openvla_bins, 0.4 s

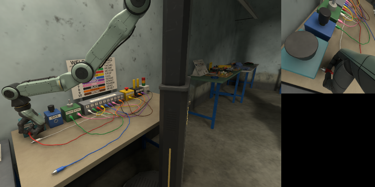R -619 232 748, -39 92 3, 74 30 60, 0, tips 22 41 128, 25 68 130, 8 54 76, -14 51 68. Base. Camera 458, -3 -95 -30

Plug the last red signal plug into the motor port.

119 125 135 126 131 128 0 128 128 128 128 128 128 128 128 128 128 128 128 128 128 128
